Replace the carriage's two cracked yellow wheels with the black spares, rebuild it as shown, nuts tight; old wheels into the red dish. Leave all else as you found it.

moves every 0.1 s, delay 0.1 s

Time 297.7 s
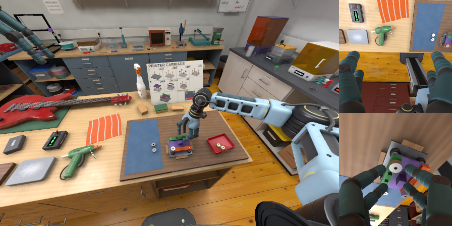C544 R521621332477596481562499421030t518477631i519523631m481522631r481478631e599560302 L409523319500600500598500519111t519566631i519434631m481434631r481566631e409500248 E490545

R508500495500425500500
R508500497500425500500
R508499499500425500500
R508499501500425500500e477494511
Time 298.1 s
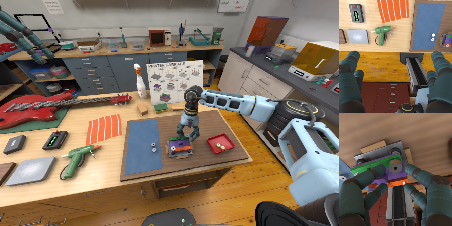C544 R525621330502596471600500505029t518477631i519522631m481522631r481478631e588560307 L409523319500600500598500519111t519566631i519434631m481434631r481566631e410499248 E490545

R508499503500425500500e481491509
R507499504500425500500
R506499506500425500500
R504500506500425500500
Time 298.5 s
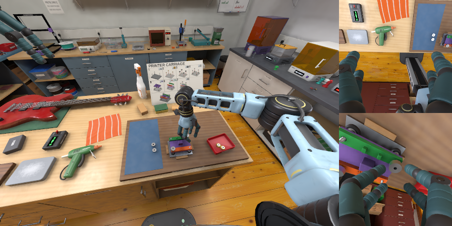C544 R527621331521596479570500572029t518477631i519522631m481522631r481478631e584558309 L409523319500600500598500519111t519566631i519434631m481434631r481566631e410499248 E490545

R503501507500425500500
R501503507500425500500
R499504507500429500500
R499502505500449500500
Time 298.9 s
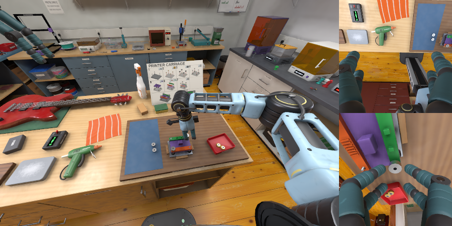C544 R528622334529596502492500600029t518477631i519522631m481522631r481478631e584556309 L409523319500600500598500519111t519566631i519434631m481434631r481566631e410499248 E490545

hold
R500500500500489500500
hold
hold
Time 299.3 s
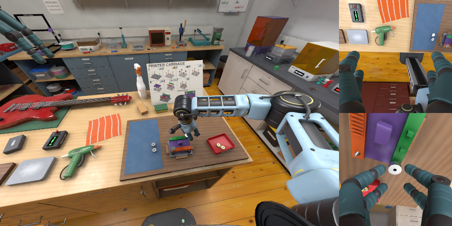C544 R528622336525596514449500586029t518477631i519522631m481522631r481478631e587555308 L409523319500600500598500519111t519566631i519434631m481434631r481566631e410500249 E490545

hold
R501500499500498500500t500505500i500495500m500495500r500505500
R501500499501497500500
Rt500505500i500495500m500495500r500505500
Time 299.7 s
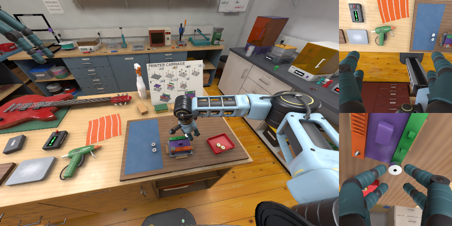C544 R528622336525596515448500585023t518481631i519519631m481519631r481481631e587555308 L409523319500600500598500519111t519566631i519434631m481434631r481566631e410499249 E490545

Rt500505500i500495500m500495500r500505500
Rt500505500i500495500m500495500r500505500
R500500499500504500500t500503499i500495498m500496499r500505498
R501500497500524500500t500508496i500487494m500490495r500511495
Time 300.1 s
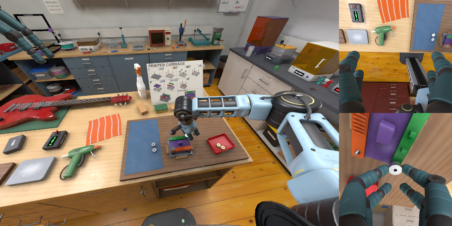C544 R528622336525596516447500585017t518483632i519517632m481514631r481486631e587555308 L409523319500600500598500519111t519566631i519434631m481434631r481566631e410499249 E490545

R502500494500546500500t500513494i500480491m500483492r500517492
R501500492500564500500i500480490r500515492e487505505
R500500491500572500500t501514495i500479491m500489495r500511495
R498499491500575500500
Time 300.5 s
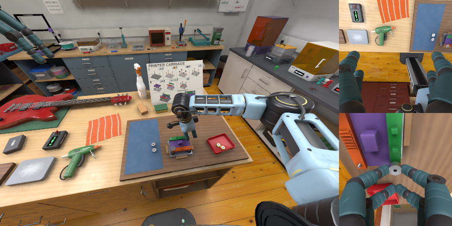C544 R528623334529596501495500600015t518484630i519515630m481506627r481495627e584556309 L409523319500600500598500519111t519566631i519434631m481434631r481566631e410500249 E490545

R497499491500575500500
R495500492500576500500
R494500493500576500500
R493500495500576499500
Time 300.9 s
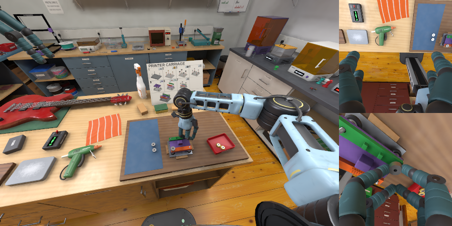C544 R527623331517596477579500561015t519485631i519516631m481506627r481495627e585560309 L409523319500600500598500519111t519566631i519434631m481434631r481566631e410499248 E490545

R493500497500576499500
R493500499500576500500
R493500500500576500500e525501487
R493500502500576500500
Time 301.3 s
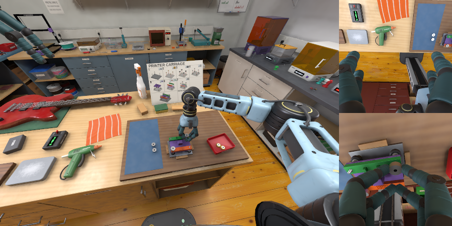C544 R524623330494596472598500479015t519485631i519515631m481506627r481495627e592561306 L409523319500600500598500519111t519566631i519434631m481434631r481566631e410500249 E490545

R494500504500576500500
R495500505500576501500
R497499506500576501500
R499499507500576501500
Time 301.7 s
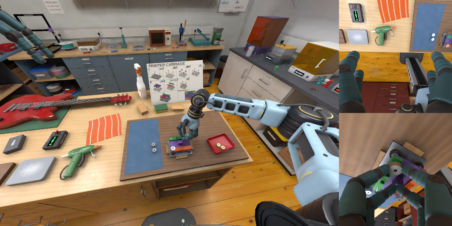C544 R521623332477596484557500418015t519485631i519515631m481506627r481495627e598561302 L409523319500600500598500519111t519566631i519434631m481434631r481566631e410500249 E490545

R500500507500576501500
R501500507501576501500
R503500507501576501500e503498497
R504499506501576501500e497499502
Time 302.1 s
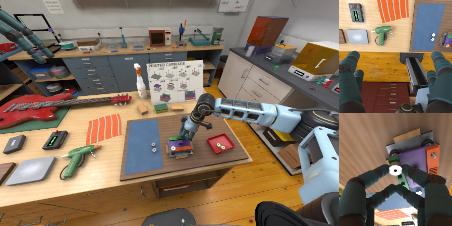C544 R521623335473596507475500403015t519485631i519515631m481506627r481495627e604561298 L409523319500600500598500519111t519566631i519434631m481434631r481566631e410500249 E490545

R505499505500572501500e493499506
R504499503500552501500
hold
R501500499501512500500t499513495i501479490
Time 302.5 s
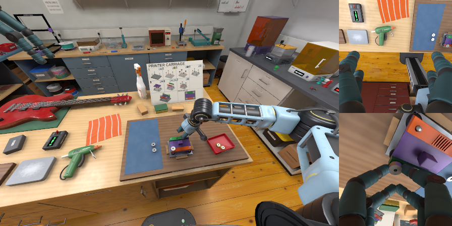C544 R522623337484596524416500446015t519485631i519515631m481506627r481495627e603561299 L409523319500600500598500519111t519566631i519434631m481434631r481566631e409500249 E490545

Ri501479490
R500500499i501478490
Ri501479491
Ri501479491
Ri501479491
Ri501479491
Ri501479491
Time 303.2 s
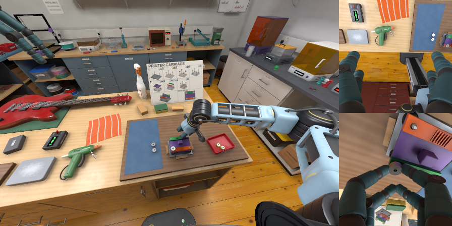C544 R522623337485596525414500449015t518485631i519515631m481506627r481495627e602561299 L409523319500600500598500519111t519566631i519434631m481434631r481566631e409500249 E490545

R499500499i501479491
Ri501479491
Ri501479491
Ri501479491
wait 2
R499499499500498500500t500507498i501489496m500495498r500505498
R499498499500492500500t500501500i500501500m500499500r500499500
R497497497500473500500t500498500i500502500m500502500r500498500
R496495496500452500500t500496500i500504500m500504500r500496500
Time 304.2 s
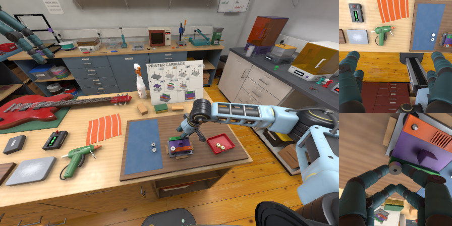C544 R522623337484596524417500445017t518483631i519517631m481507628r481493628e602561299 L409523319500600500598500519111t519566631i519434631m481434631r481566631e409500249 E490545

R496495494500436500500t500494500i500506500m500509501r500490501
R497495493500429500500t500494500m500511502r500488502
R498496492500426501500t500498500i500503500m500510503r500489503
R499498491500426501500m500507502r500493502
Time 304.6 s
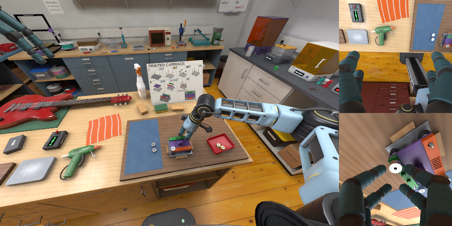C544 R521621335473596505481500402030t518477631i519522631m481517630r481482630e604560298 L409523319500600500598500519111t519566631i519434631m481434631r481566631e409500249 E490545

R500499491500425501500m500505501r500496501e485499512
R502499491500425501500
R504499492500425501500r500498500
R505498493500425501500
